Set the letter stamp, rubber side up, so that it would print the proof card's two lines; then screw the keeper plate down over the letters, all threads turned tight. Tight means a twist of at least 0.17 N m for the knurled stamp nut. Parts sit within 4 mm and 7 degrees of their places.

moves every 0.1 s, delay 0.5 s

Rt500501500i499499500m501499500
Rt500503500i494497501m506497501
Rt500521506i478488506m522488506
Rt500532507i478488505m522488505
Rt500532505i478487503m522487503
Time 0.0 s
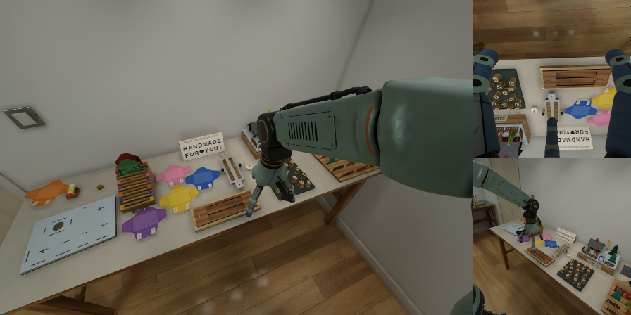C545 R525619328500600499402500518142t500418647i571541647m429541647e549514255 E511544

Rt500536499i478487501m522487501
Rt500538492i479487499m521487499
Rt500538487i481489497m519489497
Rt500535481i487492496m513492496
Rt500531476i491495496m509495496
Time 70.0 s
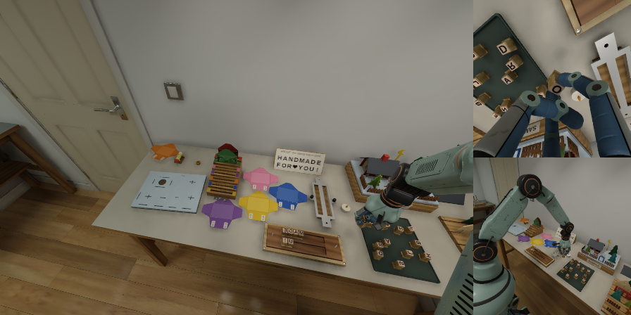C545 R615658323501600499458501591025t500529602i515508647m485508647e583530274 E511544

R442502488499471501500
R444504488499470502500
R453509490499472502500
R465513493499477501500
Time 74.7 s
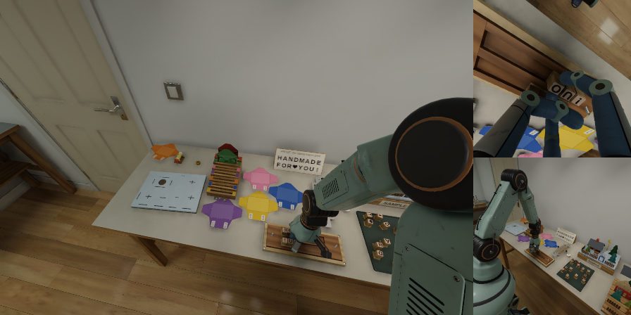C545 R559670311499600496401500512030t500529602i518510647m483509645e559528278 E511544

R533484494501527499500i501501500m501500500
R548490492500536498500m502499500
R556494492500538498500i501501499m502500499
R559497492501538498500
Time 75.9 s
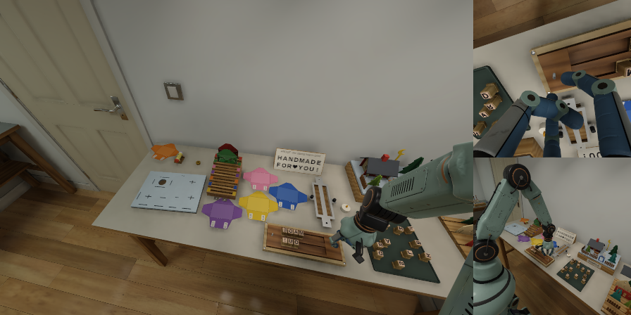C545 R601661305498600498457501590033t500529602i519511646m480511646e579524268 E511544

R514514498500515499500
R505511499500508499500
hold
R500501500
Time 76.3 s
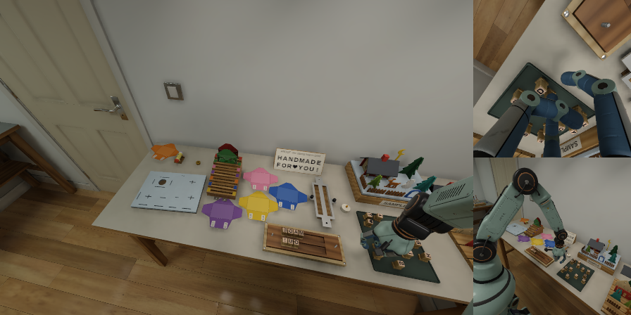C545 R625663302499600500511500599033t500529602i519511646m480511646e591529268 E511544

hold
hold
R499503500
R499508500
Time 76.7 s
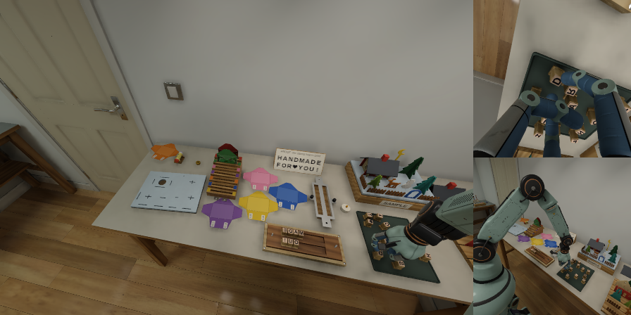C545 R631668301500600500532501595033t500529602i519511646m480511646e595532269 E511544

R499511500
R499510500
R500508500
R500506500
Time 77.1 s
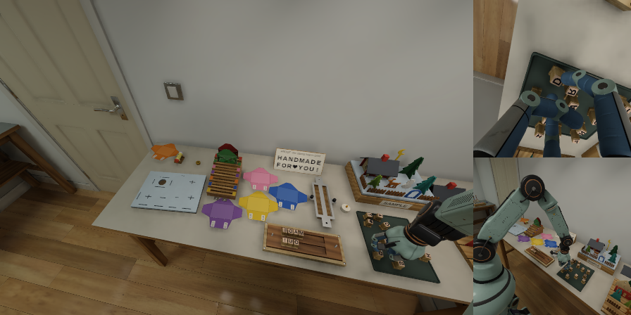C545 R631668301500600500531500595033t500529602i519511646m480511646e595533270 E511544

hold
hold
R500500500i499499500m502499500
Ri497499500
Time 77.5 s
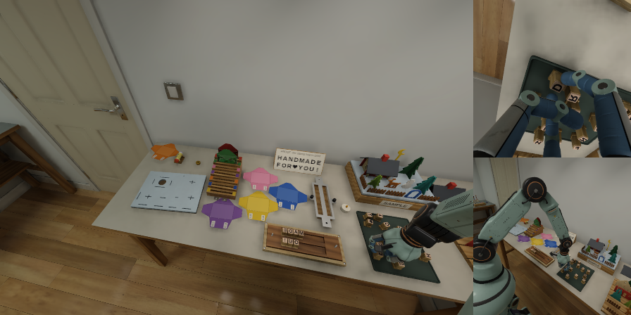C545 R630673301500600500531500595033t500529602i519511646m480511646e596535272 E511544

Rm503499501
Ri497499501m503499501
Ri498498500m503499500
Ri497498500m503498500
Rm504498499
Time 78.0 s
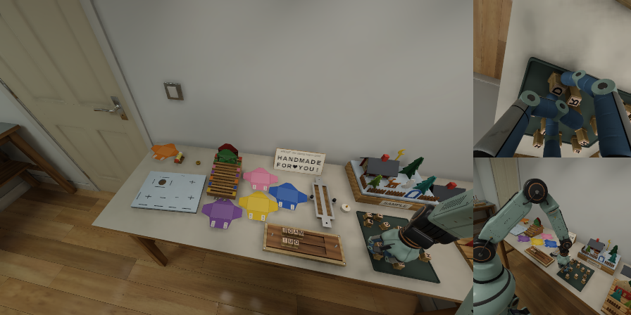C545 R630674301500600500531500595032t500529602i519511647m481511646e597536272 E511544

Ri496498500m503498500
Rm504497499
Ri495499499m504497499
Ri494499498m506498498
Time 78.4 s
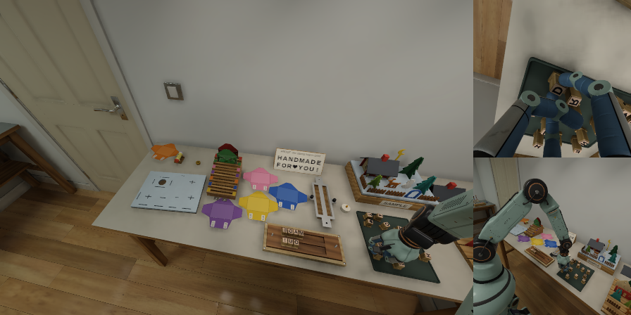C545 R630674301500600500531500595028t500529602i516509647m484510647e597536272 E511544

Rm507499498
Ri494500498m508500498
R500498500
R500487500
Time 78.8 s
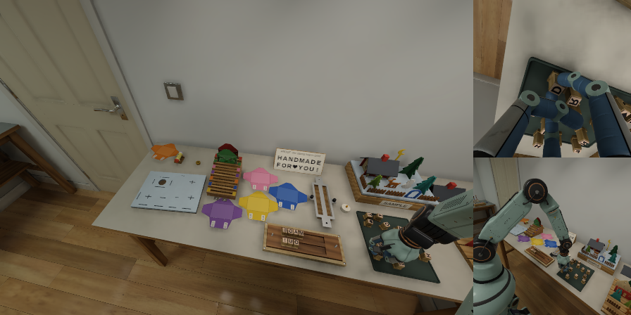C545 R630674301500600500531500595026t500529602i515508648m484508648e597536272 E511544

R497475500
R485468503500498500500
R471467508500497500500
R455477513499496500500
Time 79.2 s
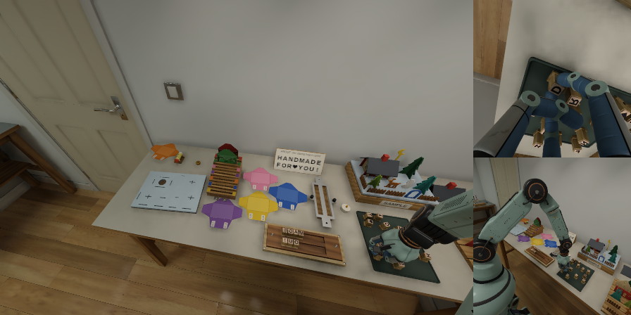C545 R630673301500600500531500595026t500529602i515508648m485508648e596535272 E511544

R444490516498495500500
R439497517498494500500
R439500517499494501500
R440501517499494501500
